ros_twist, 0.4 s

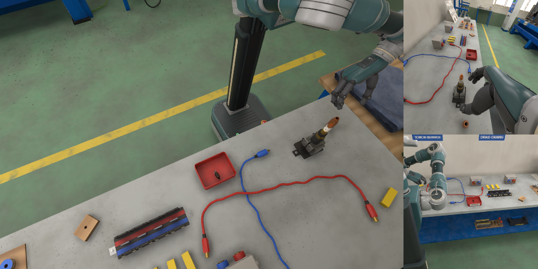R 499 -24 1045, 42 -14 -90, -29 -96 2, 64, tips 15 6 125, 23 86 126, 7 85 125, -10 40 66, -21 39 59. Base. Camera 669 -594 1608, -43 16 -89, 42 91 -3

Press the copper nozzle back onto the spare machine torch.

twist: {linear: {x: -0.024, y: 0.097, z: -0.111}, angular: {x: 0.07, y: 0.86, z: 0.87}}
gripper: {position: 0.049}
thumb: {thumb_x: 0.000, thumb_y: 0.011, thumb_z: 0.000}
index: {index_x: 0.000, index_y: -0.008, index_z: 0.000}
middle: {middle_x: -0.001, middle_y: -0.009, middle_z: 0.000}
ring: {ring_x: 0.000, ring_y: 0.000, ring_z: 0.000}
little: {little_x: 0.000, little_y: 0.000, little_z: 0.000}
cmd_vel: {linear: {x: 0.000, y: 0.000}, angular: {z: 0.000}}
